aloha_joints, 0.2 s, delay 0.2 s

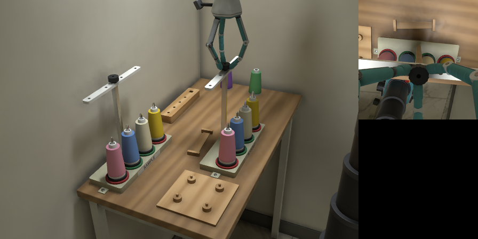R joints 96 35 -95 128 93 -85 -164, 443 -43 282, 0 0 -100, -24 -97 0, 23, tips 0 -18 199, 16 9 199, -15 8 199. Torso joints 458. Base. Camera -115 875 714, 54 -68 -50, -79 -61 -4
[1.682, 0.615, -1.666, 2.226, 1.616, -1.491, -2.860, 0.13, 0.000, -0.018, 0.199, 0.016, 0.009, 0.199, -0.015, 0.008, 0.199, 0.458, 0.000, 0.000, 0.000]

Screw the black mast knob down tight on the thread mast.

[1.701, 0.612, -1.679, 2.224, 1.626, -1.481, -1.844, 0.04, 0.000, 0.001, 0.192, -0.010, -0.006, 0.189, 0.008, -0.004, 0.189, 0.457, 0.000, 0.000, 0.000]
